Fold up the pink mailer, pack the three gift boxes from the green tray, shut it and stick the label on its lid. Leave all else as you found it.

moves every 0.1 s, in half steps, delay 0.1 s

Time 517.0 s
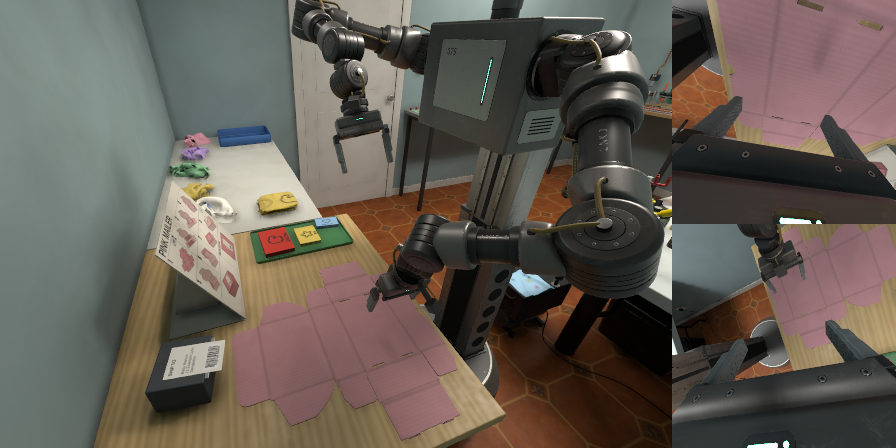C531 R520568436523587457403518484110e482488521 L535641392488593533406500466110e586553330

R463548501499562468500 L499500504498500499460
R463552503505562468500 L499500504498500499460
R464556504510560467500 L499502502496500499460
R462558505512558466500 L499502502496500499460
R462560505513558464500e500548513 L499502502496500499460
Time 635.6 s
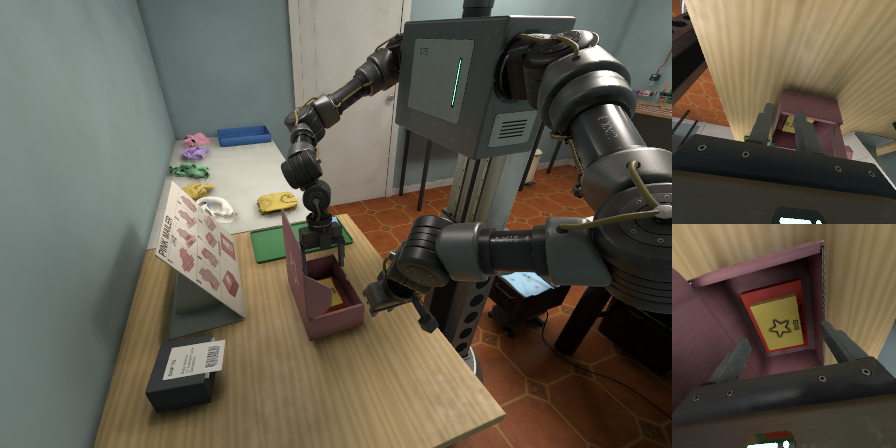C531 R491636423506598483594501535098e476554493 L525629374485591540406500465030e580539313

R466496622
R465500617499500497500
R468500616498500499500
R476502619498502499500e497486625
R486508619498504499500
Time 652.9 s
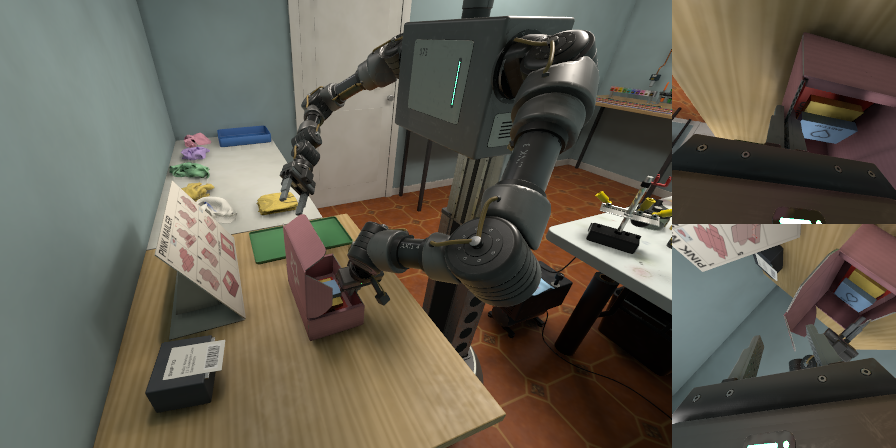C531 R466599444485543411557578528060e483555567 L511649411485591540406500465003e555563335

R398510522560534488525e427418431
R406516519556534487500e431424411
R420522509549530488500e441440393
R454542481535520492500
R489560455521512495500
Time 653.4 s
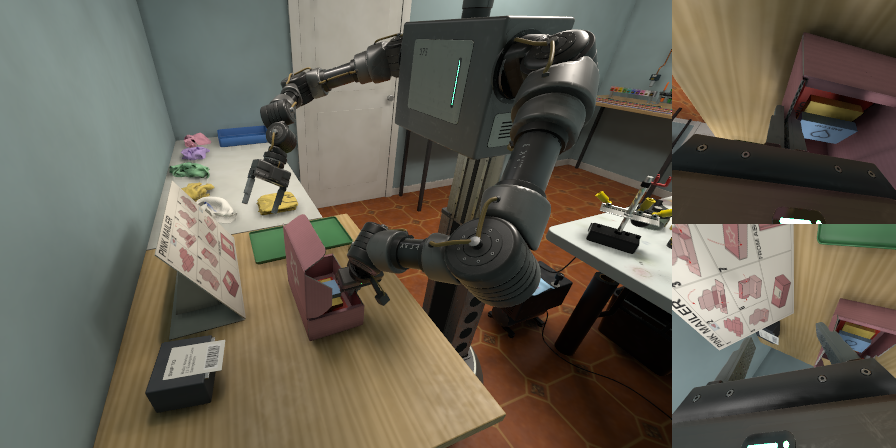C531 R443604448471580447574554540085e466537549 L511650410485591540406500465003e555562336

R527560457
R549540476
R569520493
R575506498
R576500485
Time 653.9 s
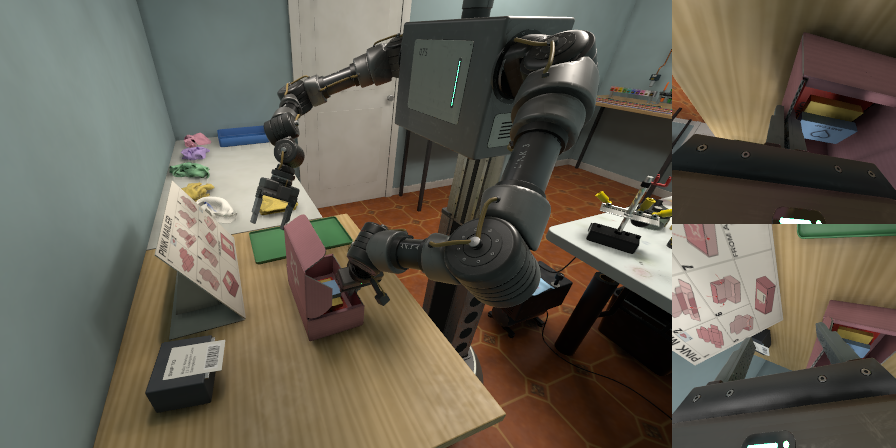C531 R452614441470583453576550541085e465543536 L511650410485591540406500465003e554562336

R570500466
R558500447e497508437
R544500437
R525498443
R511500457
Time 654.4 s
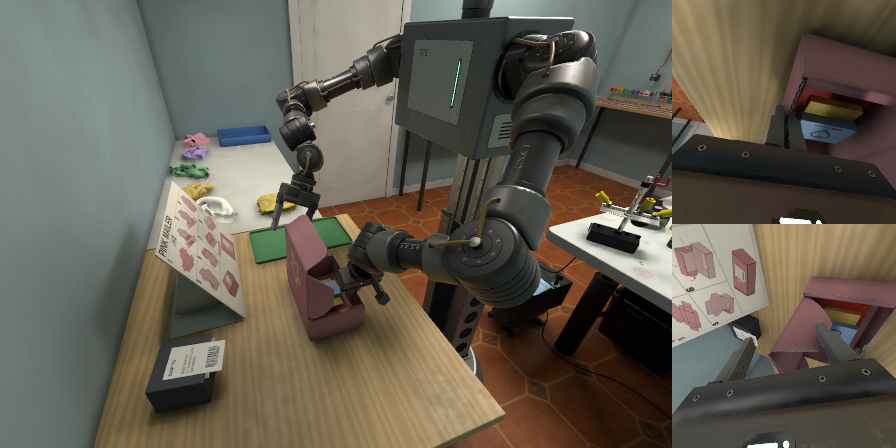C531 R467614431470583453576550541086e466546524 L511650410485591540406500465003e554563335

R504498478500500500500
R502500494
R496500516
R493500531
R489500541
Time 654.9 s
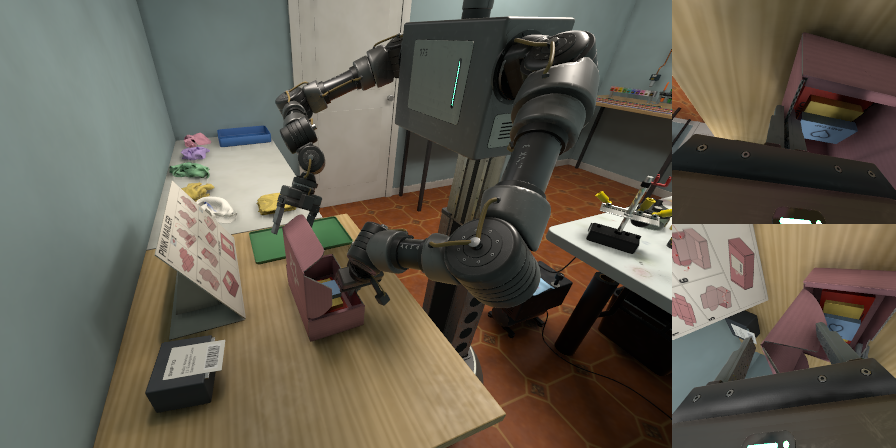C531 R467614429470583453576550542086e466546519 L511650410485591540406500465003e554563336

R489500543 L500500500500502500527
R481500535
R472500530 L501496498
R469500527 L504476489e499478485
R473500522 L508450473499500502540
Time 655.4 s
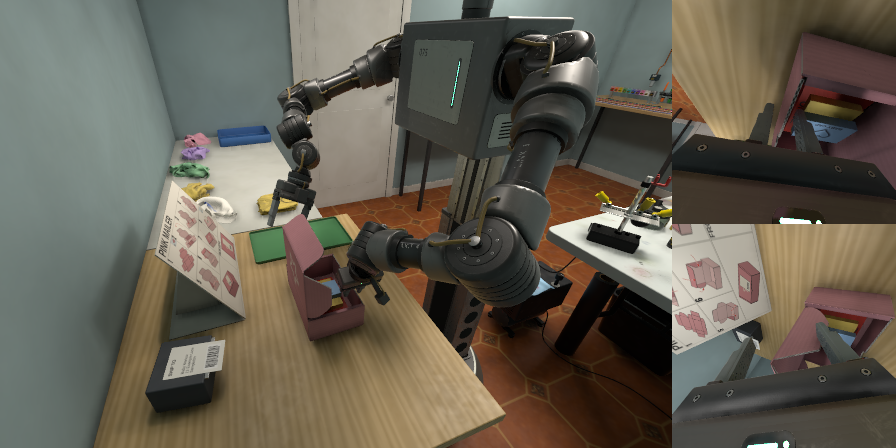C531 R462614438470583453576550541085e466545531 L511649410485591540406500465030e554562335

R484498513 L509430448495502509540
L508422420487504517540
R501498498 L503424394480506531527
L497434382475508540500
L492442376474508542500
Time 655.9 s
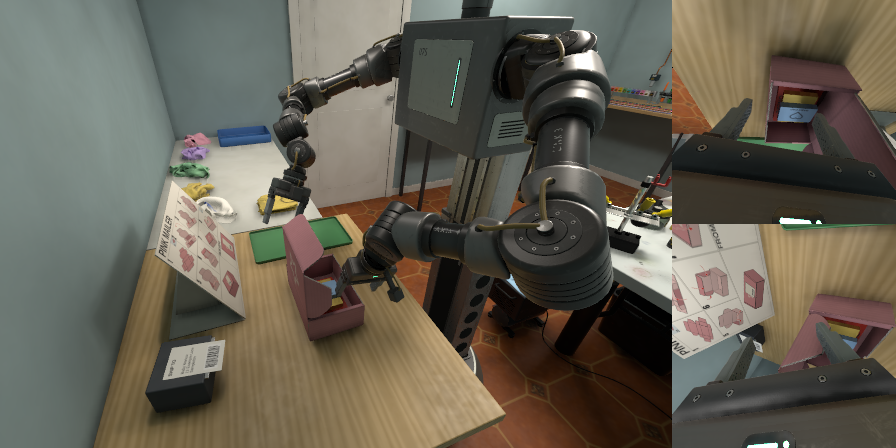C531 R459614441471583453576550541085e466544535 L512631391471591531407481469085e563549322

L482442381474508542500
L459448402478506532500e562458470
L433454428484504522500e509468486
L403464462493502512500e458484504
L392472492
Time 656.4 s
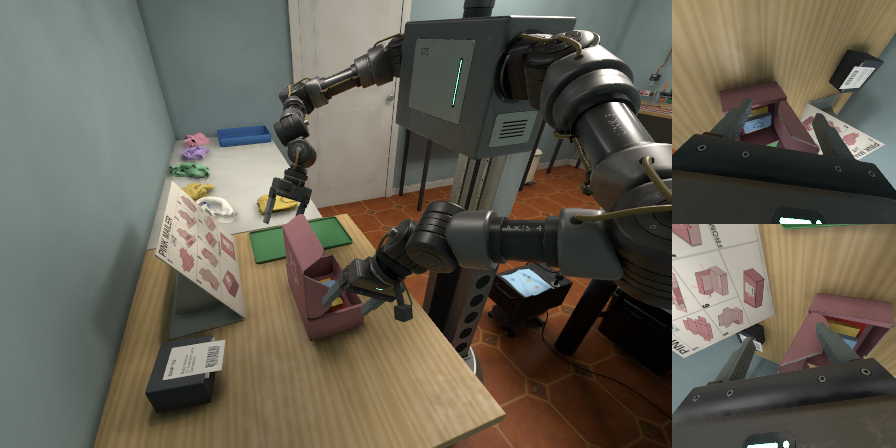C531 R460614441470583453576550541085e466544534 L502617365448584516415451481085e582538312

L411484521500500500500
L443492539
L476498532
hold
hold
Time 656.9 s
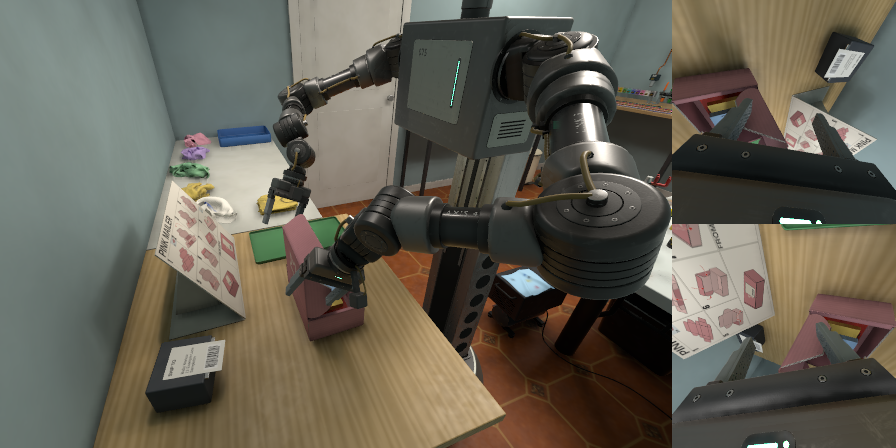C531 R459614441471583453576550541085e466545534 L485614371447583516415450481085e566539316

hold
hold
hold
R499500502 L501500503
R499500502 L500500504
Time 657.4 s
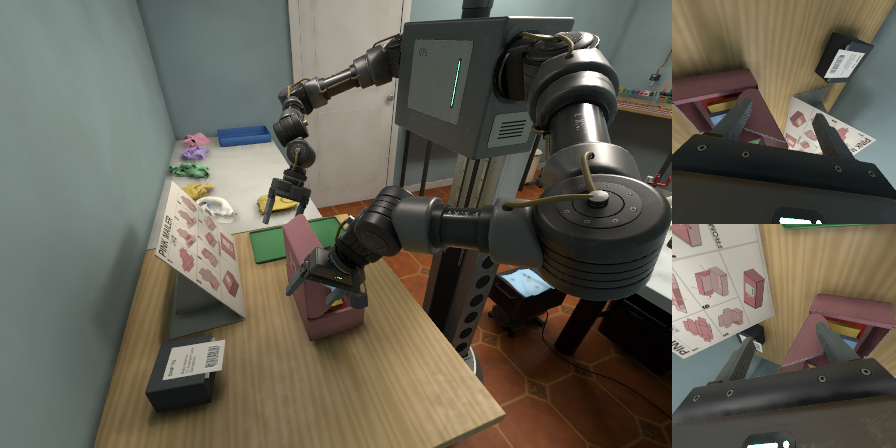C531 R459614441471583453576550541085e466545534 L485614370447583516415450481085e566539317

R499500502
hold
hold
hold
R509500493 L503498510
R519500483500500500487 L507498522500500500487
